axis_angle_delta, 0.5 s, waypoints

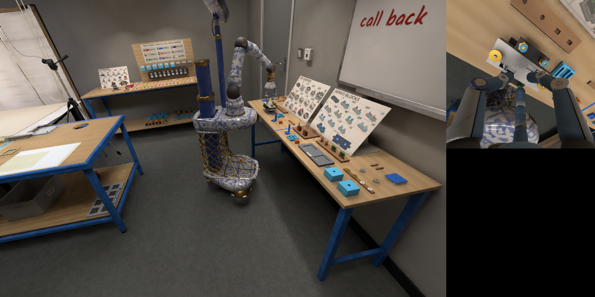R 326 279 842, 0 1 -100, 44 -90 -1, 26, tips 0 -22 147, 18 10 146, -18 10 146. Base. Camera 321 -1417 1392, -23 82 -53, 97 21 -9

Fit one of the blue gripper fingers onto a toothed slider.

position: 2.3 -7.1 0.1; rotation: 0.00 -0.02 1.00 57.7; gripper: 2.8; thumb: 0.0 0.0 0.0; index: 0.1 0.0 0.0; middle: -0.2 0.1 0.0
base: 0.0 0.0 0.0
